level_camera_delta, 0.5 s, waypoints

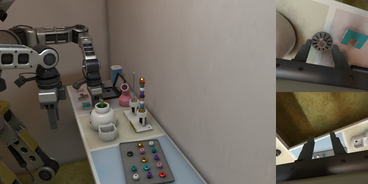R -259 435 705, 0 100 0, -17 0 98, 40. L -200 606 1102, 0 100 0, -37 0 93, 52. Camera 1438, 0 43 90, 100 0 0

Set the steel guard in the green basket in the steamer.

R500500500500501500500 L500514500500500500500
